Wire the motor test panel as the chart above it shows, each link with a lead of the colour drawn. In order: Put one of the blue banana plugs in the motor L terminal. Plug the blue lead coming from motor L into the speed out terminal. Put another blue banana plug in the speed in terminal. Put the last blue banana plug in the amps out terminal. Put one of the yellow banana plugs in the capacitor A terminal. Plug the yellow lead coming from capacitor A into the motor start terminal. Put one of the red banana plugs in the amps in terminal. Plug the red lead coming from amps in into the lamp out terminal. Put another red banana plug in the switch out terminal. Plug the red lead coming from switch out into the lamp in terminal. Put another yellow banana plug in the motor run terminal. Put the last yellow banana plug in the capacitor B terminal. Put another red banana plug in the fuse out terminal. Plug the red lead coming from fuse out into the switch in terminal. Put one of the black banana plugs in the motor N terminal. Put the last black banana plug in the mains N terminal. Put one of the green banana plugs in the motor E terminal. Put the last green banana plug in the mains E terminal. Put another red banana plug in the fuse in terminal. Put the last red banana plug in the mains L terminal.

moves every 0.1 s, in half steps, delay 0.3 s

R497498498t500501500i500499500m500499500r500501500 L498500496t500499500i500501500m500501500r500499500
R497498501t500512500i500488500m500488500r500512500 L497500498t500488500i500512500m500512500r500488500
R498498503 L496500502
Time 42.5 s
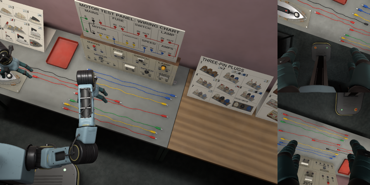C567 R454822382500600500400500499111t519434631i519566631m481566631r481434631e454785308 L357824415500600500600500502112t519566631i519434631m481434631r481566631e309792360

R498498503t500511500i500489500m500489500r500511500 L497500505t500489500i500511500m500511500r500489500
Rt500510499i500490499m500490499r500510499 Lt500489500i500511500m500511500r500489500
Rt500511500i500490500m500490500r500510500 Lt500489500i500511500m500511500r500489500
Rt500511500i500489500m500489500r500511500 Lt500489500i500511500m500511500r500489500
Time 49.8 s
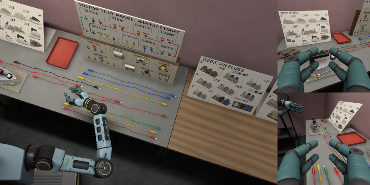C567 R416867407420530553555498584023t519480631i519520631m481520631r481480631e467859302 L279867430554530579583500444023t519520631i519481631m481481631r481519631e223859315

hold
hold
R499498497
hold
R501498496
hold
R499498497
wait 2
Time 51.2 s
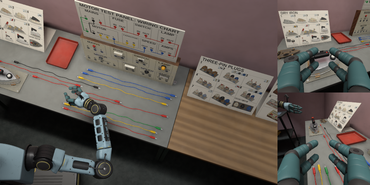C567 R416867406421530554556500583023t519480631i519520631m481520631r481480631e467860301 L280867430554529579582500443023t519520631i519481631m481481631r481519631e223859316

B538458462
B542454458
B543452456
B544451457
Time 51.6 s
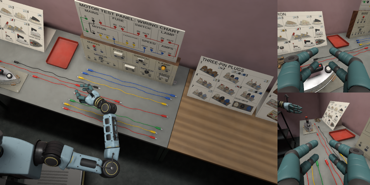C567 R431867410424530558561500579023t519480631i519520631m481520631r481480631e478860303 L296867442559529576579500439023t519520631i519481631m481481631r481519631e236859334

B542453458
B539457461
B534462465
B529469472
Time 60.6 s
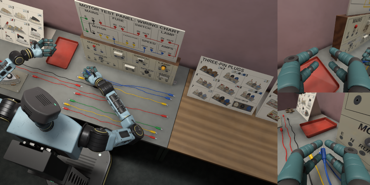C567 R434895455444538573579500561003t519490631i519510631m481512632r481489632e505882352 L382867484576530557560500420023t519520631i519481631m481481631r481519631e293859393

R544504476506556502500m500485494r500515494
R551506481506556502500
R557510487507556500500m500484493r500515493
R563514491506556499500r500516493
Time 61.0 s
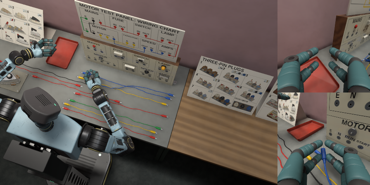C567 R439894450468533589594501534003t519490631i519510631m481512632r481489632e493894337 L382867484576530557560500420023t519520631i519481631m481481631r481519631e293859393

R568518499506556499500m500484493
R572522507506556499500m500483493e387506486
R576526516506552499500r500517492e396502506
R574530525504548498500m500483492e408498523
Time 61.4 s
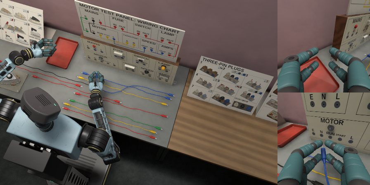C567 R449895448497529596600500503003t519490631i519510631m481512632r481488632e474899326 L382867484576530558560500420023t519520631i519481631m481481631r481519631e293859393

R566532531503538499500m500482492e428496536
R553532535501528498500r500518492e451494542
R537528531500516500500e475496538
R522522524m500481491r500518491
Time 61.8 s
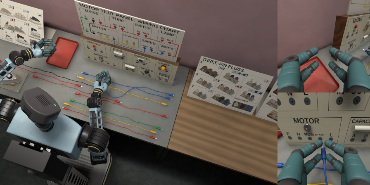C567 R462899452525526593596500474003t519490631i519510631m481512632r481488632e457900325 L382867484576530558560500420023t519520631i519481631m481481631r481519631e293859393

R510514514r500519491
hold
Rm500480491
Rr500520490
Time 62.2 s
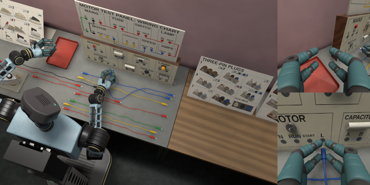C567 R469903457534525591594500465003t519490631i519510631m481512632r481488632e451900331 L382867484576530558560500420023t519520631i519481631m481481631r481519631e293859393

Rm500480490
hold
Rm500479490r500521490
R503500502r500521489
R507500512
R510500521497500501500m500478489r500522489
R511500527
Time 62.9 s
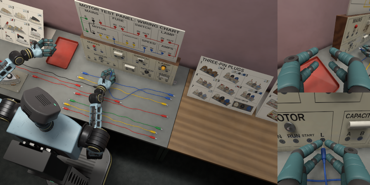C567 R469904458534526590594500465003t519490631i519510631m481511632r481488632e451900332 L382867484576530558560500420023t519520631i519481631m481481631r481519631e293859393

R511500524
R508500517r500522488
R506496513m500477489r500523488
R503494509
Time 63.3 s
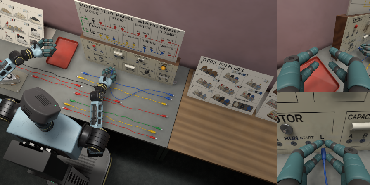C567 R470904462534527590593500464003t519490631i519510631m481511632r481489632e452900335 L382867484576530558560500420023t519520631i519481631m481481631r481519631e293859393

R503492507m500477488
R503490507m500476488r500523487
R503492507r500524487
hold
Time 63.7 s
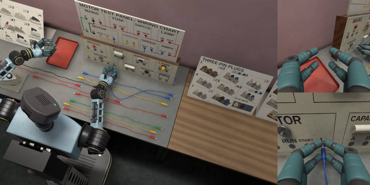C567 R471904464534527590594500465003t519490631i519510631m481511632r481489632e453900339 L382867484576530558560500420023t519520631i519481631m481481631r481519631e293859393

hold
Rm500475487r500524487
hold
Rr500525487
R502498504m500474487
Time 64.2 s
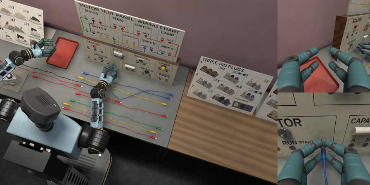C567 R471903465534527590593500464003t519490631i519510631m481511632r481489631e453899340 L382867484576530558560500420023t519520631i519481631m481481631r481519631e293859393

R504496508r500525486
R506496513m500474486
R507496514r500526486
R506498513m500473486
R507500514
R508500517
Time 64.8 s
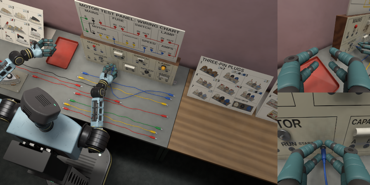C567 R471903466534528590593500464003t519490631i519510631m481511631r481489631e453899341 L382867484576530558560500420023t519520631i519481631m481481631r481519631e293859393

R508500520r500526486
R508500520m500472485r500527485
R508502517
hold
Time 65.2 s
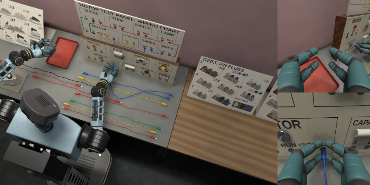C567 R472902467534528590593500464003t519490631i519510631m481511631r481489631e453899342 L382867484576529558560500420023t519520631i519481631m481481631r481519631e293859393

hold
Rm500471484r500527485
hold
R504500508r500528485e507500504
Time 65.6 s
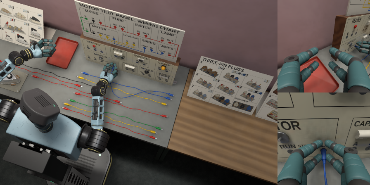C567 R472902468534528590593500464003t519490631i519510631m481511631r481489631e453899343 L382867484576529558560500420023t519520631i519481631m481481631r481519631e293859393

R502500501500500500500
R501500498t500488500i500512500m500482488r500516489
Rt500484500i500516500m500489490r500510491
Rt500485500i500515500m500491490r500507491
Rm500494492r500505493
Rt500493500m500496495r500503495
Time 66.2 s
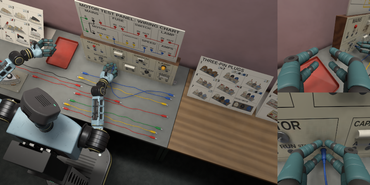C567 R472902468534529590593500464006t519489631i519511631m481511631r481489631e454899343 L382867484576530558560500420023t519520631i519481631m481481631r481519631e293859393

Rt500493501m500499497r500501497
Rt500493501m500501499r500499499
R501498496m500503501r500496501
Rm500505502r500494502 L505498489
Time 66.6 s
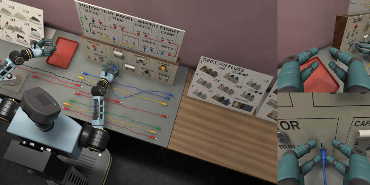C567 R472903468534528590594500465032t518477630i519525631m481512626r481487627e454899343 L383867484576530558560500420023t519520631i519481631m481481631r481519631e293859393

R502498494t500499500m500507503r500491504 L511498476500504500500
R497494483t500503500m500509504r500490504 L518500462500514500500
R492486468m500509504 L523500451500532500500
R486468448500494500500r500495502 L526498445500546500500
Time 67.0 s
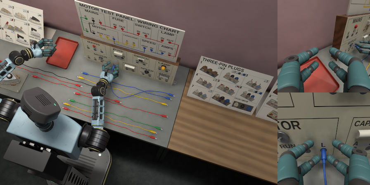C567 R472902468534528590594500465039t518471631i519526631m481515626r481484626e454899343 L382867484576530558560500420023t519520631i519481631m481481631r481519631e293858393

R485440428500482500500e545510439 L527496444500550500500
R492418421500466500500e597508437 L525494447501544498500
R505402427500452500500e649496448 L524496453501528498500
R519398438500442500500 L518496466
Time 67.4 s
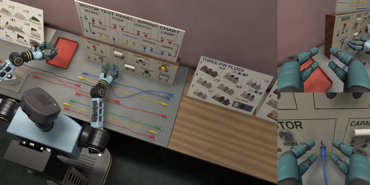C567 R471901465534528590594500465037t518473631i519526631m481523630r481476630e454900339 L385868478582530549552500414023t519520631i519481631m481481631r481519631e293861392

R529396449500436500500 L510498481500506500500
R538398453500436500500
R550400454498436499500
R562408450497438501500t500506500i500495500m500495500r500505500
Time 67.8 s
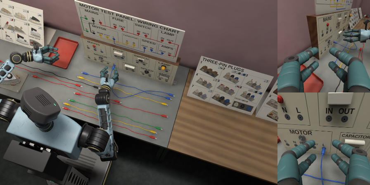C567 R470885451512528595599500488036t518474631i519526631m481526631r481474631e475900329 L390867469591529529531500405023t519520631i519481631m481481631r481519631e295865392

R574416446499442502500e653334443
R588432436499446502500t500506500i500495500m500495500e594368437
R601452423502450501500t500503499i500496499m500496499r500503499e530438440
R603478410503456502500t500510496i500485495m500485495r500514495
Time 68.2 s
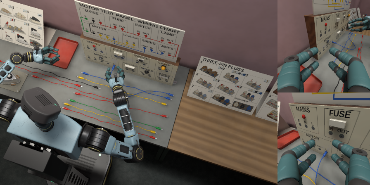C567 R477869443476530592597499525035t518474631i519526631m481525631r481475631e509882324 L390867468591529528529500404023t519520631i519481631m481481631r481519631e296865392

R594508404503466502500t500501500i500498500m500499500r500502500
R574528412503480502500t500499501i500501501
R551532433502490501500
R530526458
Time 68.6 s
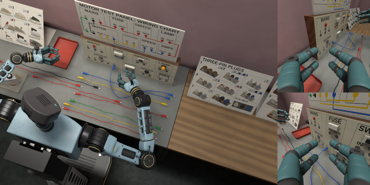C567 R493861431450531581585500553021t518482630i519519630m481518630r481481630e519868313 L390867468591529528529500404023t519520631i519481631m481481631r481519631e295865392

R514514478
L498500499
R502500497
hold
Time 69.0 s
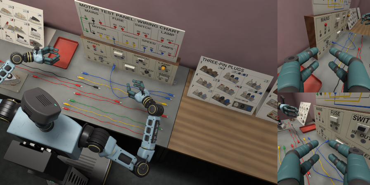C567 R503866418443529577580500560021t518481631i519519631m481519631r481481631e512874307 L391867468591529528529500404023t519520631i519481631m481481631r481519631e296865392

hold
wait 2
R498500499 L501498498
hold
hold
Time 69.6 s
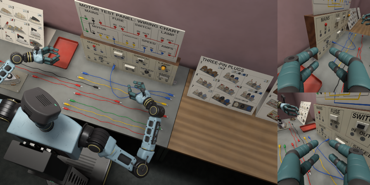C567 R504867417442529576580500560022t518481631i519519631m481519631r481481631e512874306 L391867468591529528529500404023t519520631i519481631m481481631r481519631e296865392

R498498499
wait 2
B500498499
B500493497
B499484493
B499474488
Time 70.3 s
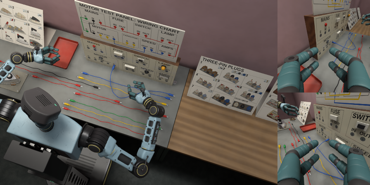C567 R504867417442529576580500560022t518481631i519519631m481520631r481481631e512874306 L391867468591529528529500404023t519520631i519481631m481481631r481519631e296865392

B499465483
B498457480
B497450477
B497444474
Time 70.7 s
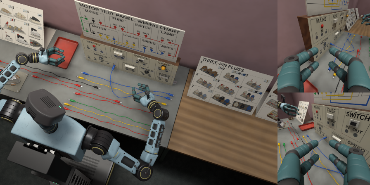C567 R510867414444530577581500559022t518481631i519519631m481520631r481481631e517874302 L398867466592529526527500404023t519520631i519481631m481481631r481519631e303865392

B497440471
B496436469
B496432468
B496431468
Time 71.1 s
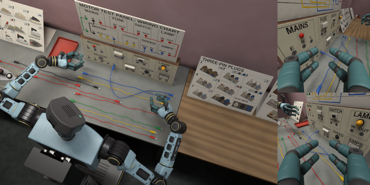C567 R539867396450529582585500552022t518481631i519519631m481520631r481481631e534874287 L431867457594529519520500402023t519520631i519481631m481481631r481519631e326865391

B496431468
B496432468
B496434469
B497438471
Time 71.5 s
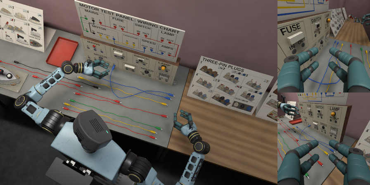C567 R571867372458529586590500544022t518481631i519519631m481520631r481481631e555874264 L470867443595529510511500401023t519520631i519481631m481481631r481519631e358865387

B497444474
B497450476
B498456479
B499464483
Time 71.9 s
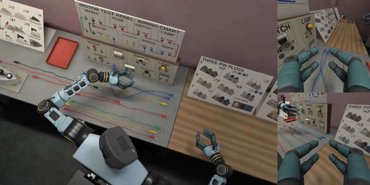C567 R597867349465529589593500537022t518481631i519519631m481520631r481481631e574874240 L501867428596529502503500400023t519520631i519481631m481481631r481519631e389865380

B499473488
B499482492
B500491496
hold
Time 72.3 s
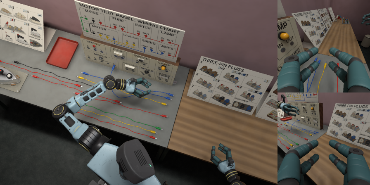C567 R617867328471529591595500530022t518481631i519519631m481520631r481481631e586874222 L527867413595530496496500400023t519520631i519481631m481481631r481519631e410865374

hold
hold
hold
hold
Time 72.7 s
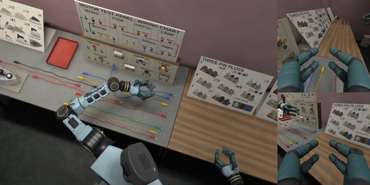C567 R619867325472529591596500529022t518481631i519519631m481520631r481481631e589874218 L530867411595529495495500400023t519520631i519481631m481481631r481519631e415865372

L508512503
L518532509
L538560523
L559582534499502502500
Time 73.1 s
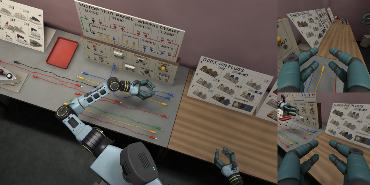C567 R619867325472529591596500529022t518481631i519519631m481520631r481481631e589874218 L530867411595529495495500400023t519520631i519481631m481481631r481519631e415865372

L580592543501504506500
L595592548502508511500
L606586550503512517500
L608580550504516519500
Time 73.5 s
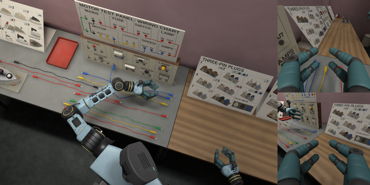C567 R619867325472529591596500529022t518481631i519519631m481520631r481481631e589874218 L538878416595529494494499400023t519520631i519481631m481481631r481519631e422870374

L595582538504514519500
L573582527505510515500
L544570513
L521552504
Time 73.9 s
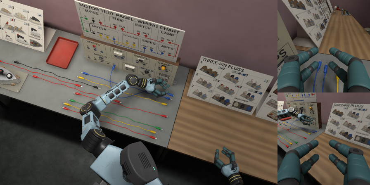C567 R619867325472529591596500529022t518481631i519519631m481520631r481481631e589874218 L556893424592537486485500401023t519520631i519481631m481481631r481519631e444877381

L507530500
hold
hold
hold
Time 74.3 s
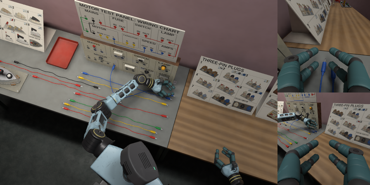C567 R619867325472529591596500529022t518481631i519519631m481520631r481481631e588874218 L564904427589542484482500402023t519520631i519481631m481481631r481519631e459877382

hold
L496510499499498502500t500497499i500505499m500505499r500495499
L496520499497496501500t500490497i500516495m500516495r500485495
L496530499t500495499i500508498m500508498r500492498
L497532501500496500500t500488496i500517493m500517493r500483493
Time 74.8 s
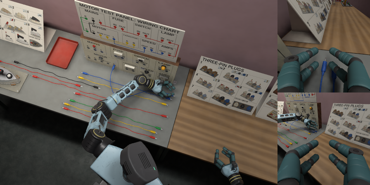C567 R619867325472529591596500529022t518481631i519519631m481520631r481481631e589874218 L564906427589542484483501402023t519520631i519481631m481481631r481519631e460877382

L497528501t500504502i500493503m500493503r500507503
L497518501
L498516499m500488504r500512504
Lm500491503r500510503
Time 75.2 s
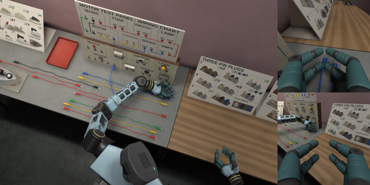C567 R619867325472529591596500529022t518481631i519519631m481520631r481481631e589874218 L564911427589542486485499401000t519510628i519494627m481493627r481507627e461878381

L499510497t500496500i500504500m500503500r500505502
Lt500495500m500505500r500504502
Lt500495500m500507499
Lt500495500i500505500m500506500
